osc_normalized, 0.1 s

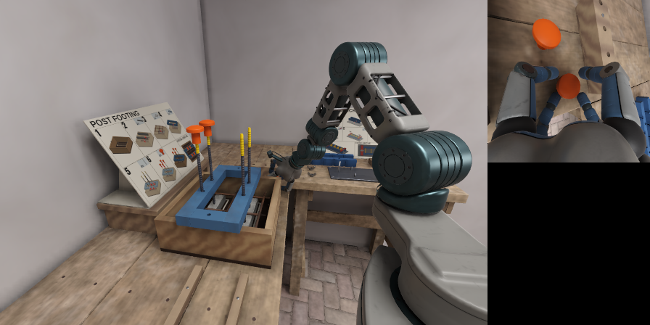R 492 -497 43, 58 -39 -71, -55 -83 1, 56, tips 0 -38 157, 37 0 157, 0 37 157, -37 0 158. Base. Camera 235 330 470, 41 -83 -37, -90 -43 -3

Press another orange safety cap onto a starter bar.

[0.000, 0.000, 0.000, 0.000, 0.000, 0.000, 0.30, 0.000, 0.000, 0.000, 0.000, 0.000, 0.000, 0.000, 0.000, 0.000, 0.000, 0.000, 0.000, 0.000, 0.000, 0.000]
